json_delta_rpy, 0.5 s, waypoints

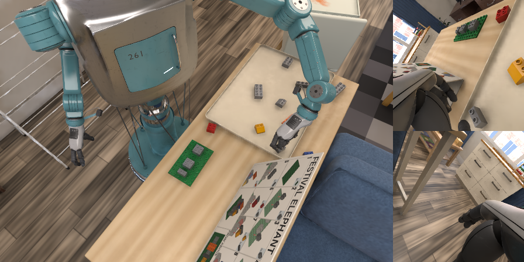R 90 -346 695, 0 0 -100, 77 -64 0, 96, tips 15 -12 123, 21 106 124, 4 106 125. L 520 292 833, 16 1 -99, -9 100 0, 22, tips 16 -21 107, 17 -73 107, 6 -43 74. Base. Camera 754 -171 1658, -46 24 -86, 50 87 -3

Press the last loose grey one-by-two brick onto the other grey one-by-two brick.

{"right": {"position": {"x": -0.1, "y": 0.2, "z": 0.2}, "thumb": {"thumb_x": 0.0, "thumb_y": 0.1, "thumb_z": 0.0}, "index": {"index_x": 0.0, "index_y": -0.1, "index_z": 0.0}, "middle": {"middle_x": 0.0, "middle_y": -0.1, "middle_z": 0.0}}, "left": {"position": {"x": 0.0, "y": 0.7, "z": 5.0}, "rotation": {"roll": 0.0, "pitch": 0.1, "yaw": 0.0}, "grip": 0.30, "thumb": {"thumb_x": 1.5, "thumb_y": 6.1, "thumb_z": 8.0}, "index": {"index_x": 0.5, "index_y": -8.1, "index_z": 10.1}, "middle": {"middle_x": -0.5, "middle_y": -0.9, "middle_z": 13.1}}, "base": {"forward": 0.0, "left": -0.1, "turn_left": 0.0}}
